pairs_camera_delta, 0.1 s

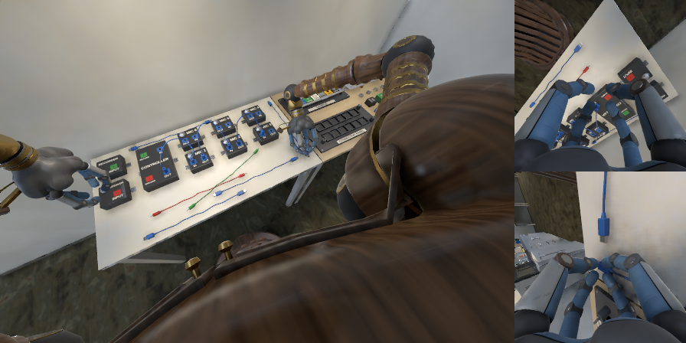R 251 -108 885, 31 90 31, 43 -42 80, 21, tips 0 -19 176, 19 -2 177, -2 21 177, -17 0 176. L -506 60 530, 0 47 88, -89 40 -22, 36, tips 0 28 179, 28 0 179, 0 -27 179, -28 0 179. Base. Camera 755, 0 -47 -88

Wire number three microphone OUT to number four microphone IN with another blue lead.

R: position x=+0 y=-1 z=+0 grip=-17 thumb thumb_x=+0 thumb_y=+2 thumb_z=+0 index index_x=-5 index_y=+3 index_z=-2 middle middle_x=+2 middle_y=-5 middle_z=-2 ring ring_x=+2 ring_y=+0 ring_z=+0 | L: position x=+0 y=+0 z=+0 grip=+1 thumb thumb_x=+0 thumb_y=+0 thumb_z=+0 index index_x=+0 index_y=+0 index_z=+0 middle middle_x=+0 middle_y=+0 middle_z=+0 ring ring_x=+0 ring_y=+0 ring_z=+0 | base forward=+0 left=+0 turn_left=+0.0
